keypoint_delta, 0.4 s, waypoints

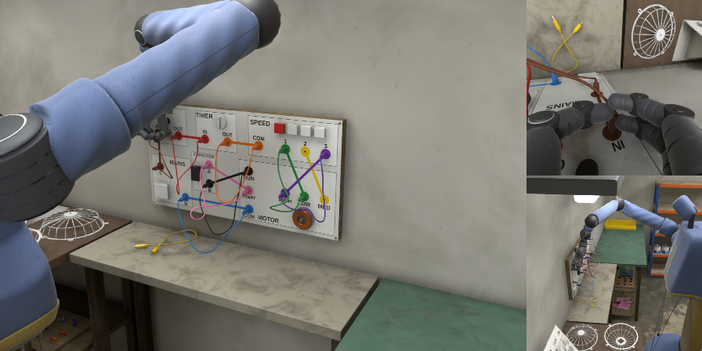R -357 370 1617, -19 92 35, -80 -35 48, 0, tips 0 -12 159, 15 2 160, -15 12 161. Base. Camera 1526, 0 29 96, 100 1 0

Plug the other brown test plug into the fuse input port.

R508497511500499501500499501t500524482i500482487m500477486 B500500500
